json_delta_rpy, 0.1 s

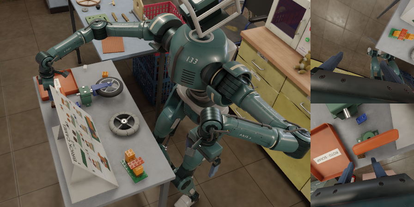R 576 -408 89, 4 -2 -100, 35 94 0, 52. L 322 372 278, 0 0 -100, 0 -100 0, 110. Base. Camera 811 729 1129, -43 -55 -71, -82 57 5

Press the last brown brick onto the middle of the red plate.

{"right": {"position": {"x": 0.4, "y": -1.0, "z": -3.4}}}
